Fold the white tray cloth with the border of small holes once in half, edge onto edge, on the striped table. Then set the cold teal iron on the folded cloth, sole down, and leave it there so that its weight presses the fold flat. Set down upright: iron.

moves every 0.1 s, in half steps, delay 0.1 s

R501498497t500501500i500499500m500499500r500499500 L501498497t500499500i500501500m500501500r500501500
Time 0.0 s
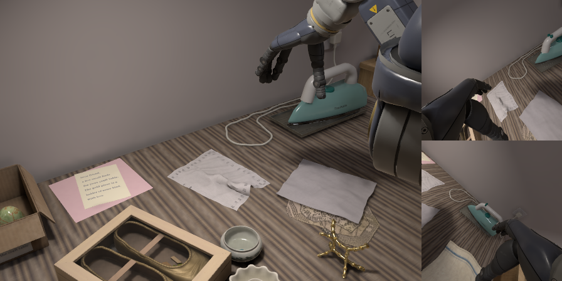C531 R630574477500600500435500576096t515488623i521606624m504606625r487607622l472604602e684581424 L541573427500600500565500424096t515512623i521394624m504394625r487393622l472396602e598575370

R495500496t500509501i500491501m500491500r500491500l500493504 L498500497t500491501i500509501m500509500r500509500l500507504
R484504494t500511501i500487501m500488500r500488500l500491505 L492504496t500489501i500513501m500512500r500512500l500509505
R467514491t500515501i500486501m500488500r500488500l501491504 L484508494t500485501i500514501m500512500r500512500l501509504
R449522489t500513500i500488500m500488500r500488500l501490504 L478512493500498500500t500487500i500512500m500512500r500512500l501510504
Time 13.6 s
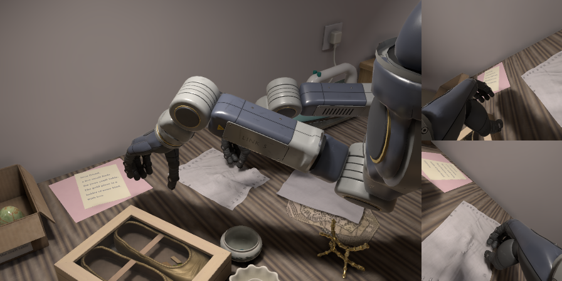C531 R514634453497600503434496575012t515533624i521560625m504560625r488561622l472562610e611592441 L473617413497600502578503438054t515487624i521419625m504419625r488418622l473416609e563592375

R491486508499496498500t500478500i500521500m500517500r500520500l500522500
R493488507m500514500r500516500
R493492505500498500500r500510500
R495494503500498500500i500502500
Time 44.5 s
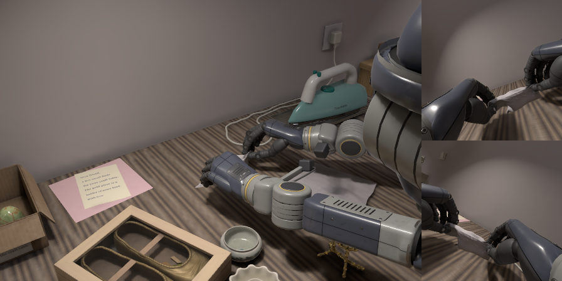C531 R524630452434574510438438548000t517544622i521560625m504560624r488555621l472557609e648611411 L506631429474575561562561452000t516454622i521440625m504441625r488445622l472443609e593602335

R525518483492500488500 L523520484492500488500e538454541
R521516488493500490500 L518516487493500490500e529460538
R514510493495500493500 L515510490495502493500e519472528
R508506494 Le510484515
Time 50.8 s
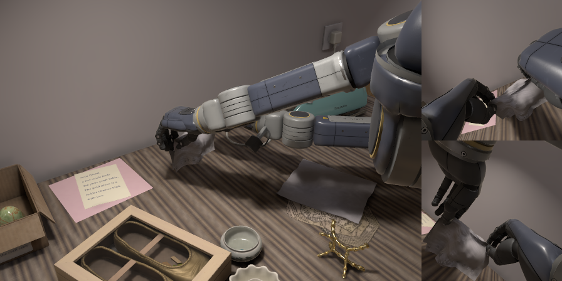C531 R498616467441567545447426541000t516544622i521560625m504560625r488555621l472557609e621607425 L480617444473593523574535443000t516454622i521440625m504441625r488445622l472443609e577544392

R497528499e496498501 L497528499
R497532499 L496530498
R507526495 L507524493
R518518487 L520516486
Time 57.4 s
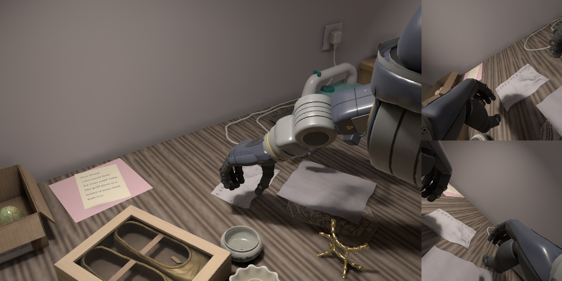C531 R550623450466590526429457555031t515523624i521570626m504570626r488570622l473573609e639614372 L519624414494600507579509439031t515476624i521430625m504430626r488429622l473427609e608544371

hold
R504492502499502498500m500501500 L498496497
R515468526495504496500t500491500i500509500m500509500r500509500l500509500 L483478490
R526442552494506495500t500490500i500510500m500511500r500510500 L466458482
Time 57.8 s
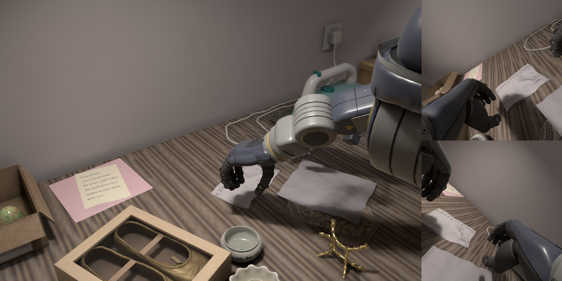C531 R550623451467591526429458556031t515523624i521570626m504570626r488570622l473573609e639614373 L519623414494600507579509439031t515476624i521430625m504430626r488429622l473427609e608543371

R533430565493508493500l500508500 L454454479
R534426567492510491500 L445458477
R532424568492510491500i500501500 L442462477
R532424568490510490500r500501500 L440466476501502497500e450504544
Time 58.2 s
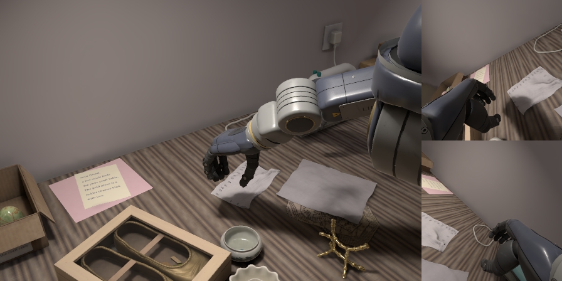C531 R557609464473594523430465563051t515514624i521580626m504581626r488580622l472582610e633616392 L509614410494600507579509439031t515476624i521430625m504430626r488429622l473427609e603543376

R535432571489510491500 L436470478502504496500e435504550
R537442579489512491500 L435474480502504496500e429502549
R542458585490512490500 L434478482502506496500e418502547
R544472589489512488500 L435480484504510495500e414502545
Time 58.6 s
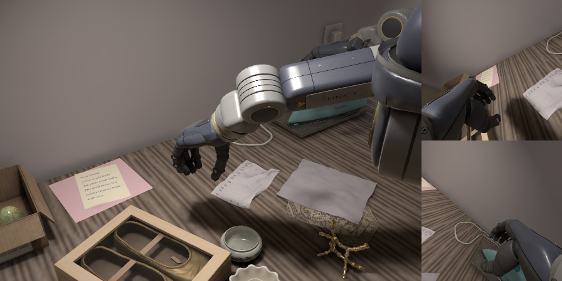C531 R565594481481597516434475571052t515513624i521580626m504581626r488581621l472583610e627610419 L495607406497600507577507437031t515476624i521430625m504430626r488429622l473427609e590543386

R544486591488512489500 L434482485504510495500e405500539
R542498592489512491500 L434484485504510495500e405498532
R545504593490512490500e509458555 L434484485504510492500e402494524
R545506590490512490500 L436484486504510492500e403490518
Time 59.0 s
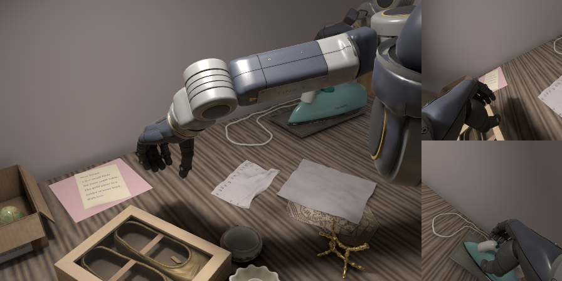C531 R575591502490599508439488578052t515513624i521580626m504581626r488581621l472583610e627600435 L481604403501600510573506431031t515476624i521430625m504430626r488429622l473427609e570543394

R540506582492512491500 L445486487504508495500
R533502569494510492500 L453488489503506498500
R526502548495506493500 L467492491503504498500
R515500526498504497500 L481494494
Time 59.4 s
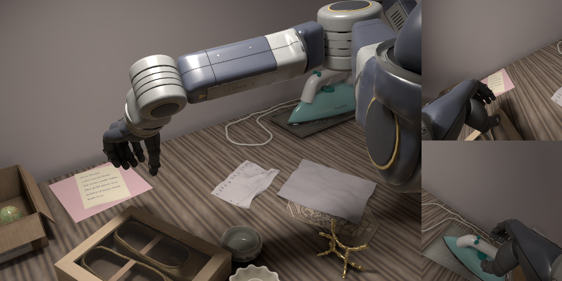C531 R585593520498600501445498584052t515513624i521580626m504581626r488581621l472583610e628591446 L468601401506599512568504427031t515476624i521430625m504430626r488429622l473427609e552542397

R507498510 L492496496502502499500
hold
hold
hold
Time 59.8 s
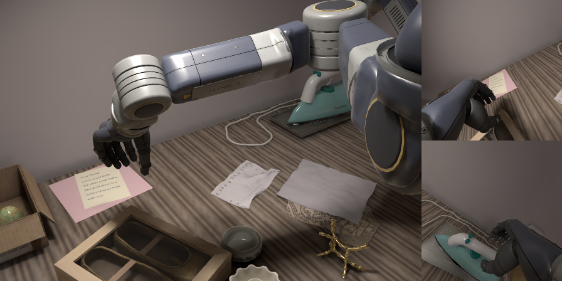C531 R587593524499600499447500585052t515513624i521580626m504581626r488581621l472583610e628589448 L466600400508599513567504426031t515476624i521430625m504430626r488429622l473427609e548542397

hold
R498498497
hold
R498498497
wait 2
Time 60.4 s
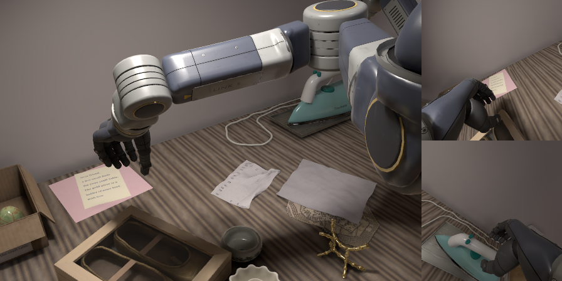C531 R586593524500600500447500585052t515513624i521580626m504581626r488581621l472583610e628589448 L466600400508599513567504426031t515476624i521430625m504430626r488429622l473427609e548542397

hold
Le503518501
Le502560496
Le503590491
L499500498500500500500e501594484
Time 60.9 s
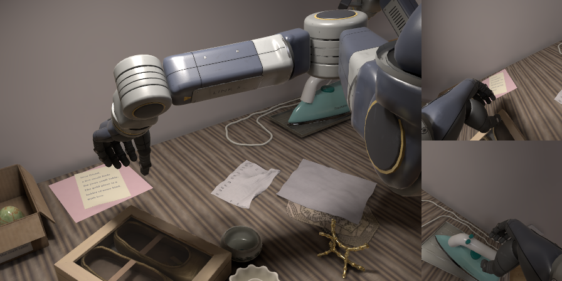C531 R586593524499600500447500585052t515513624i521580626m504581626r488581621l472583610e628589448 L466600400507599513567504426031t515476624i521430625m504430626r488429622l473427609e548548397

Le497592478
Le492592471
Le486586466
Le484578463
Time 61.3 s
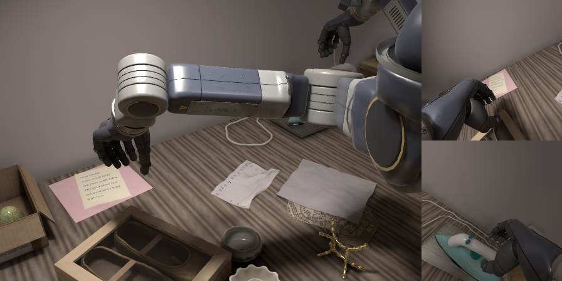C531 R586593524499600500447500585052t515513624i521580626m504581626r488581621l472583610e628589448 L466600400507599512567504426031t515476624i521430625m504430626r488429622l473427609e548568392

Le480574458
Le477570453
Le473562451
Le473556451
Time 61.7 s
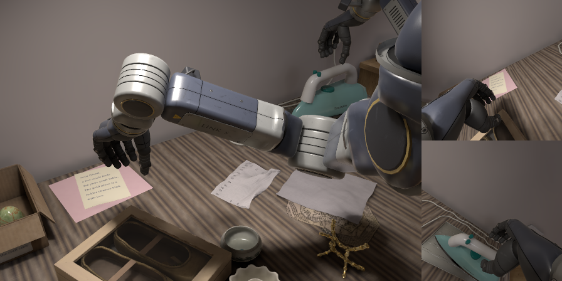C531 R586593524499600500447500585052t515513624i521580626m504581626r488581621l472583610e628589448 L466600400507599512567504426031t515476624i521430625m504430626r488429622l473427609e542588379

Le472550449
L501498497e471544447
Le468538447
Le469534448
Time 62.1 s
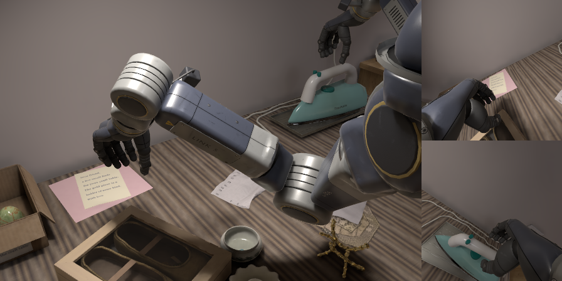C531 R586593524499600500447500585052t515513624i521580626m504581626r488581621l472583610e628589448 L466600400507599512567504426031t515476624i521430625m504430626r488429622l473427609e538597371

Le473526453
hold
hold
hold
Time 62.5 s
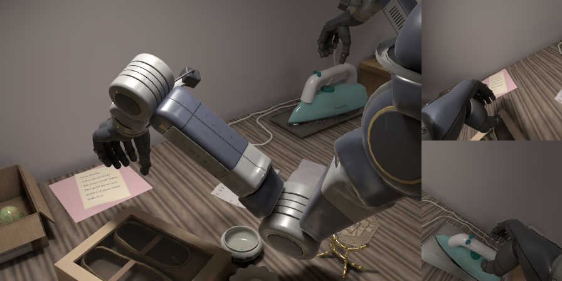C531 R586593524500600500447500585052t515513624i521580626m504581626r488581621l472583610e628589448 L466600400508599512567504426031t515476624i521430625m504430626r488429622l473427609e532602362

R501508497
R501518497
R499530498502498499500 L501500497
R499540498
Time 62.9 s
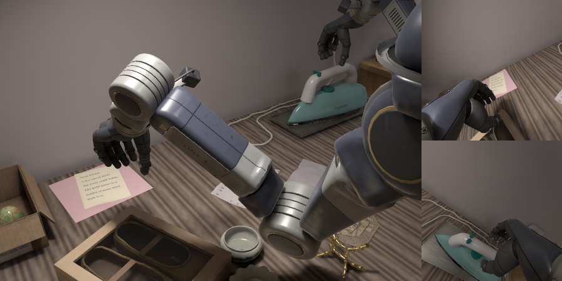C531 R586595524499600500447500585052t515513624i521580626m504581626r488581621l472583610e628590447 L466600400508599512567504426031t515476624i521430625m504430626r488429622l473427609e532602362

R499546498500498500500
R499546498500498500500
R500534500
R500522500
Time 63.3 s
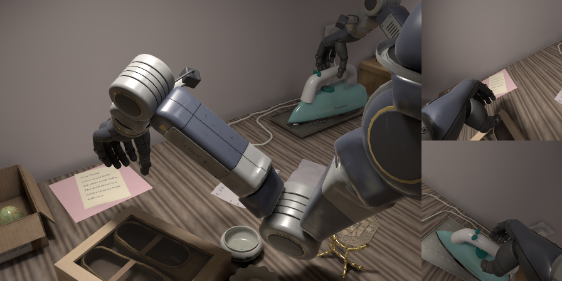C531 R586605524500600500445500584052t515513624i521580626m504581626r488581621l472583610e628594443 L466600400508599512567504426031t515476624i521430625m504430626r488429622l473427609e532602362

hold
hold
R501498497
Rt500505500i500495500m500495500r500495500l500497500
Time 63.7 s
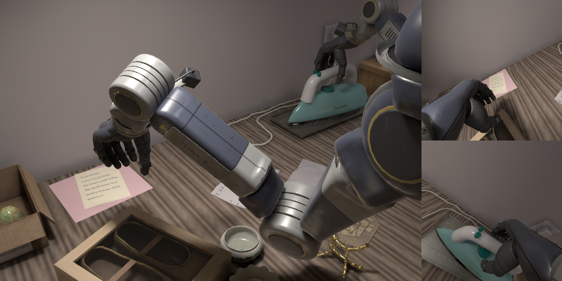C531 R586608524500600500445500584052t515513624i521580626m504581626r488581621l472583610e628595442 L466600400508599512567504426031t515476624i521430625m504430626r488429622l473427609e532602362

hold
Rt500505500i500495500m500495500r500495500l500497500
Rt500504500i500494500m500494500r500495500l500497500
Rt500504500i500494500m500494500r500495500l500497500
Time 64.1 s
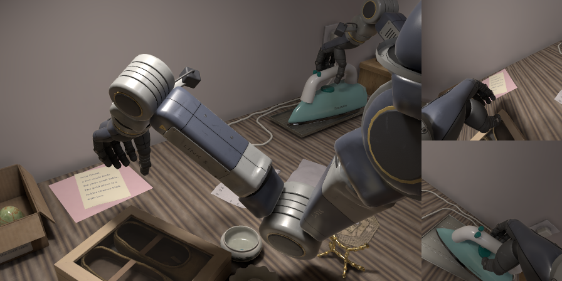C531 R586608524500600500445500584042t515518624i521575626m504575626r488576622l472579610e628595442 L466600400508599512567504426031t515476624i521430625m504430626r488429622l473427609e532602362

Rt500504500i500494500m500494500r500495500l500497500
Rt500504500i500499500m500499500r500501500l500497500
Rt500504500r500501500l500496500
Rt500504500
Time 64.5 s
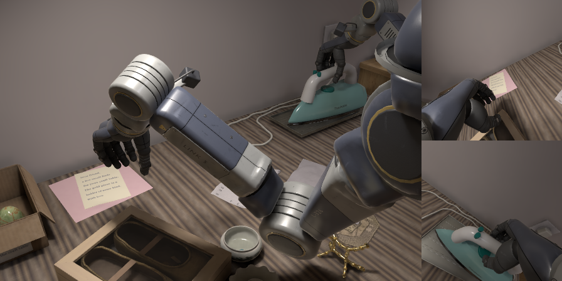C531 R586608525500600500445500584033t515523624i521571626m504571626r488573622l472575610e628595442 L466600400508599512567504426031t515476624i521430625m504430626r488429622l473427609e532602362

Rt500504500l500496500
R501498497t500504500l500501500
Rt500504500
Rt500504500
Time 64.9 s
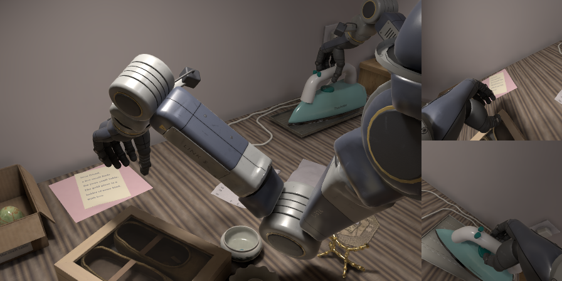C531 R586608525500600500445500584030t515528624i521572626m504572626r487574622l472574610e628595442 L466600400508599512567504426031t515476624i521430625m504430626r488429622l473427609e532602362

Rt500504500
Rt500503500
Rt500503500l500501500
Rt499504500
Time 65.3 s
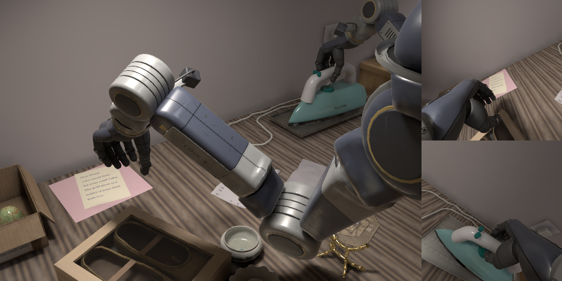C531 R586608525500600500445500584025t516532624i521572626m504572626r487574622l472575610e628595442 L466600400508599512567504426031t515476624i521430625m504430626r488429622l473427609e532602362

hold
Rt500504500l500501500
Rt501505498i500494499m500497499
Rt502521491i499485496m500492497r500496499
Rt504534482i499477493m500487496r500494499l500499500
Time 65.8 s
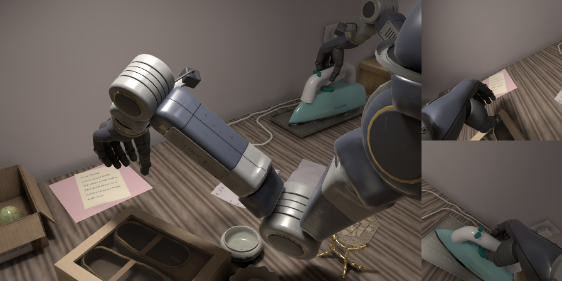C531 R586608525500600500445500584021t515536624i521572626m504572626r487575622l473577610e628595442 L466600400508599512567504426031t515476624i521430625m504430626r488429622l473427609e532602362

Rt505537479i499475492m501486495r500493498
hold
Rt505535480r501493499l500499500
Rr501494499
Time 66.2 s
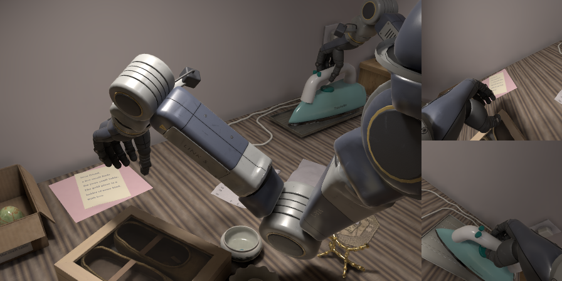C531 R586609525500600500445500583016t515538623i521569625m505570625r487573621l473576610e628595442 L466600400508599512567504426031t515476624i521430625m504430626r488429622l473427609e532602362

hold
hold
hold
hold
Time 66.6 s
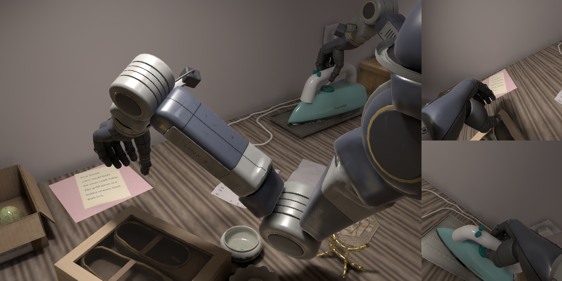C531 R586609525500600500445500584016t516538623i521569625m505570625r488572621l473576609e629595442 L466600400508599512567504426031t515476624i521430625m504430626r488429622l473427609e532602362

hold
hold
R501486497
R499476496
R499456498
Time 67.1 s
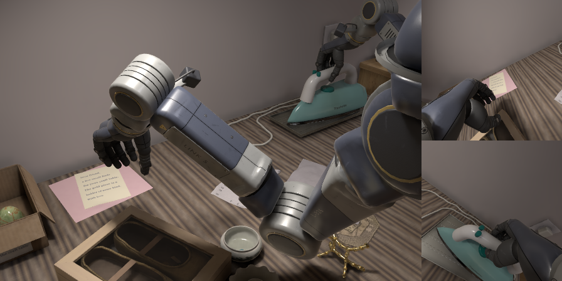C531 R586609524500600499445501584017t516538623i521570625m505570625r488572621l473576610e628595442 L466600400508599512567504426031t515476624i521430625m504430626r488429622l473427609e532602362

R499436498
R499426496
R500440493
R499464496
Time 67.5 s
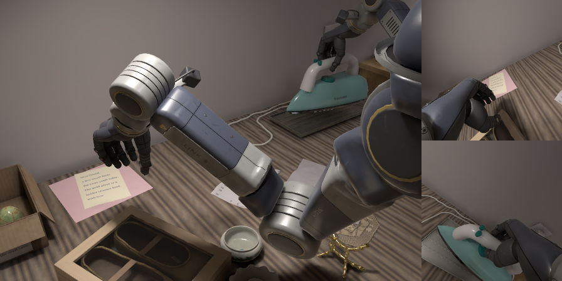C531 R586599525500600500445500584017t517538623i521570625m505570625r488572621l473576610e628591446 L466600400508599512567504426031t515476624i521430625m504430626r488429622l473427609e532602362

R501482497
hold
hold
Rt503534481m500489496r500494499l500499500
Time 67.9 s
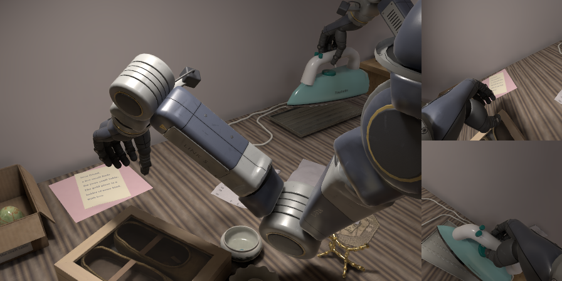C531 R586596525500600499445501584016t517538623i521570625m505570625r488572621l473576610e628590447 L466600401508599512567504426031t515476624i521430625m504430626r488429622l473427609e532602362

hold
hold
R499488496
hold
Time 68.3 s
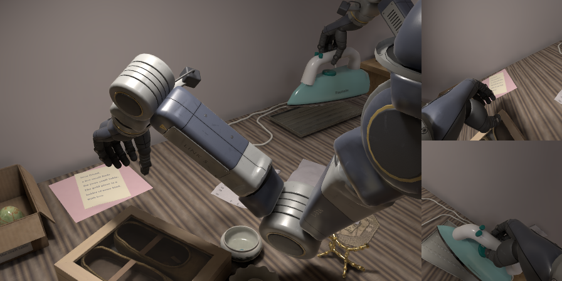C531 R586596525500600499445500584017t517538623i521569625m504570625r487572622l473575610e628590447 L466600400508599512567504426031t515476624i521430625m504430626r488429622l473427609e532602362

R501488494
hold
hold
hold
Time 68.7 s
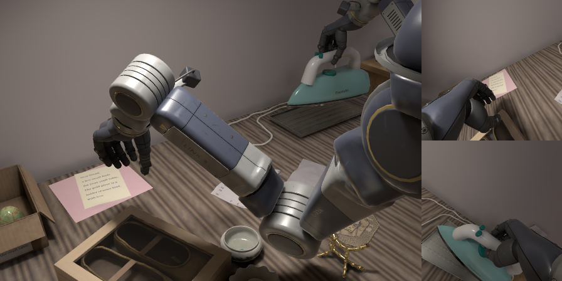C531 R586596524500600499445500584017t517538623i521570625m504570625r487572622l473575610e628590447 L466600400508599512567504426031t515476624i521430625m504430626r488429622l473427609e532602362

R494488487503498501500t502534481r501493498l500499500
R486488476503496501500
R473488461502494499500
R461490444502494499500
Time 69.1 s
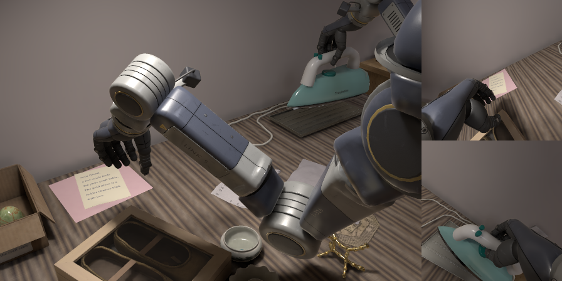C531 R585596522500600500444500583017t516538623i521570625m504570625r488571621l473574610e627591446 L466600401508599512567504426031t515476624i521430625m504430626r488429622l473427609e532602362

R450492428500492500500
R441490419500488500500e488520479
R439488416500488500500e486518480
R442490416500488500500e484518480
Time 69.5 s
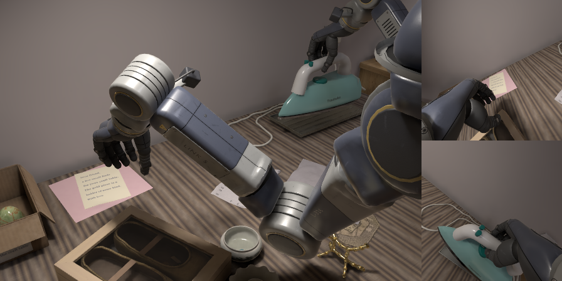C531 R574596508500600500439500579017t516538623i521570625m504570625r488571621l473574610e625595441 L466600400508599512567504426031t515476624i521430625m504430626r488429622l473427609e532602362

R442492416500488500500e481516479 L501498497
R439490416500488500500t501534481l500499500e479512483
R439490416503488501500
R442490416502488499500
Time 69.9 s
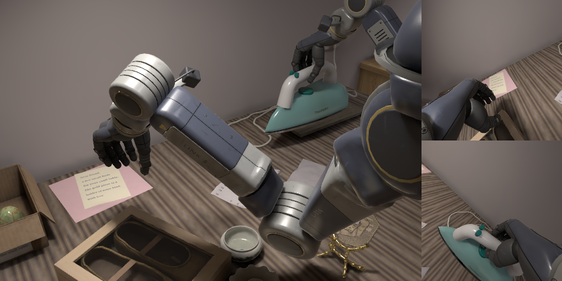C531 R560596490500600500432500573016t517538623i521570625m504569625r488571621l473574610e620599436 L466600400508599512567504426031t515476624i521430625m504430626r488429622l473427609e532602362

R440490417500488500500t500534481i499476492m500490497l500498500
R440492417501488502500
R442492416501488502500
R442492416500488500500
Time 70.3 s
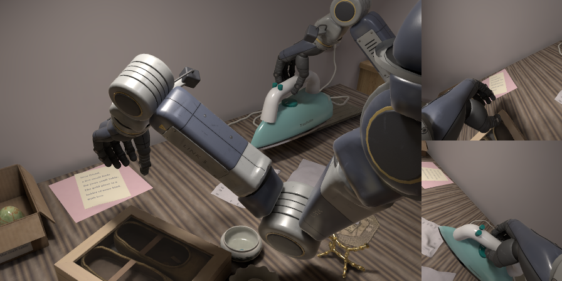C531 R547597472501600501425500567016t516538623i521570625m504569625r488571621l473573610e615601432 L466600400508599512567504426031t515476624i521430625m504430626r488429622l473427609e532602362

R440492417500488500500
R440490417501488502500
R443490418501488502500
R443492418498488501500e467490494
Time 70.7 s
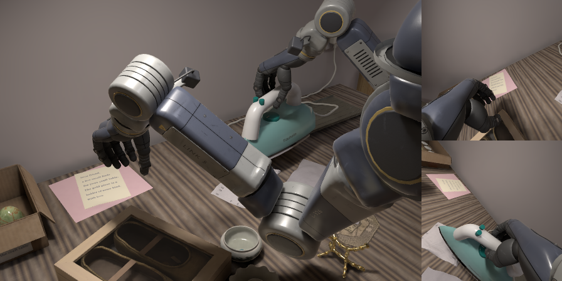C531 R533597454501600501420500560016t516538623i521570625m504569625r488571621l473572610e608601429 L465600400508599512567504426031t515476624i521430625m504430626r488429622l473427609e532602362

R448494424498490501500e468488496
R453498433501490502500e470492492
R466512451501492502500e485502489
R481526469501496502500t499533482l501498499e503510486
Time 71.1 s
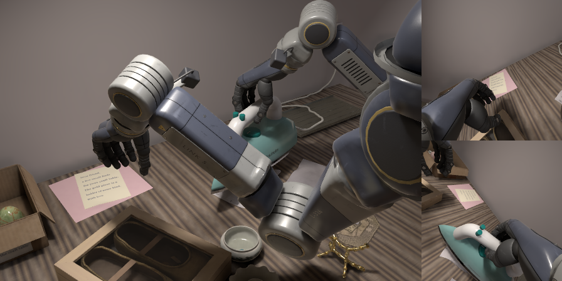C531 R521598437500600500415500553016t516538623i521570625m504569625r488571621l473572610e601599427 L465600400508599512567504426031t515476624i521430625m504430626r488429622l473427609e532602362

R494536487e516516484
R502536496e520518486
R504526499
R502514499
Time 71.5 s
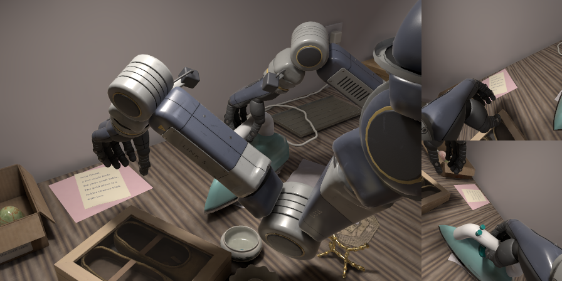C531 R518607433500600500414500552016t516538623i521570625m504569625r488570621l473572609e603602423 L465600400508599512567504426031t515476624i521430625m504430626r488429622l473427609e532602362

R502508499
R503506501
hold
hold
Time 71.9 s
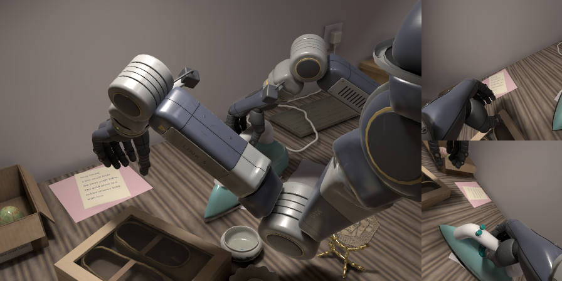C531 R518611433500600500414500551016t516538623i521570625m504569625r488570621l473572609e605604422 L465600400508599512567504426031t515476624i521430625m504430626r488429622l473427609e532602362

R503492498
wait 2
Rt498533482l499499500
Rt500531483i499477492
R502500499500500500500t498516493i500489497m500495498r500497499l500499500
Rt501500500i501500500m500501500r500501500l501500500
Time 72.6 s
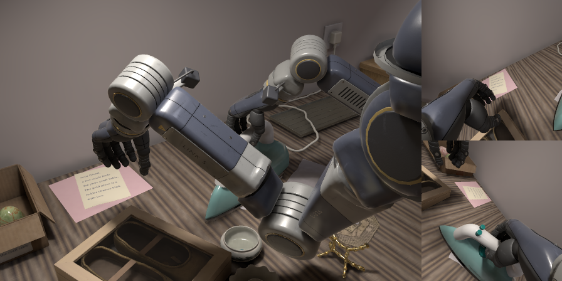C531 R518611433500600500414500552016t516538623i520569625m504569625r488570621l473572609e605604422 L465600400508599512567504426031t515476624i521430625m504430626r488429622l473427609e532602362

R503498498t500499500i500502500m500502500r500502500l501502500
Rt500498500i500503500m500503500r500503500l500504500
Rt499497500i500503500m500504500r500504500l500505500
Rt499485500i500508500m500509500r500508500l500508500
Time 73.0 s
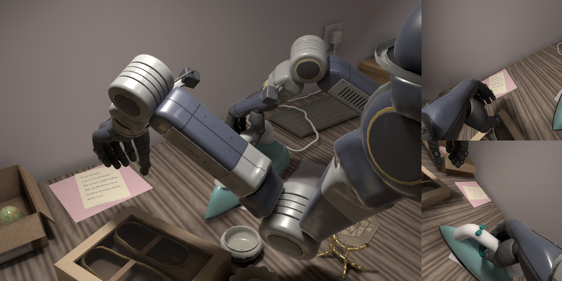C531 R518611433500600500414500552022t517535624i521573625m503572625r488573621l473574609e605604422 L465600400508599513567504426031t515476624i521430625m504430626r488429622l473427609e532602362

Rt499480501i500512500m500511500r500511500l500508500
Ri500508500m500506500r500507500l499505500
Ri500501500m501500500r500501500l499501500
Ri500496500r500497500
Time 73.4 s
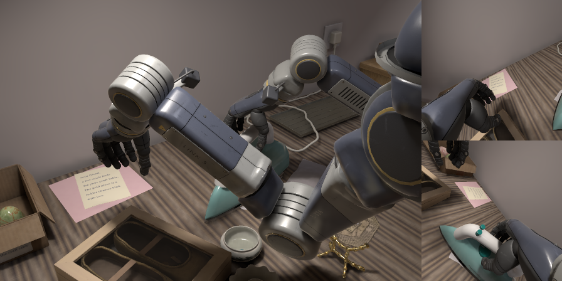C531 R518611433500600500414500552051t515516625i521583626m503582625r488583621l473582609e605604422 L465600400508599512567504426031t515476624i521430625m504430626r488429622l473427609e532602362

Rm500498500
hold
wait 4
R502492499
R502482499
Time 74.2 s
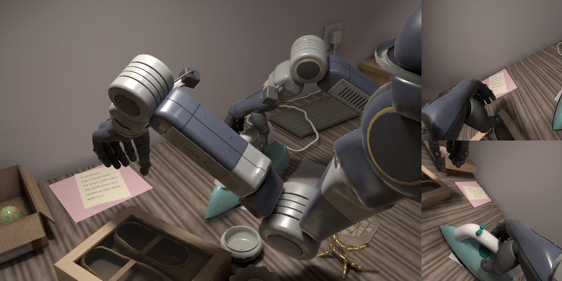C531 R518611433500600500414500552050t515515625i521579626m504579625r488580621l473582609e605604422 L465600400508599513567504426031t515476624i521430625m504430626r488429622l473427609e532602362

R502466499
R502446499
R506432501
R513426505
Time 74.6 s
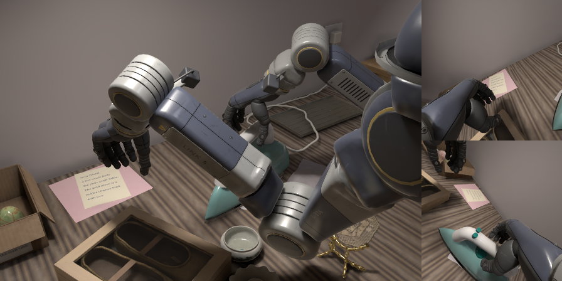C531 R518604433500600500414500552050t515515625i521579626m504579625r488580621l473582609e602601424 L465600400508599513567504426031t515476624i521430625m504430626r488429622l473427609e532602362

R530432516
R548444527
R563456534
R571460539
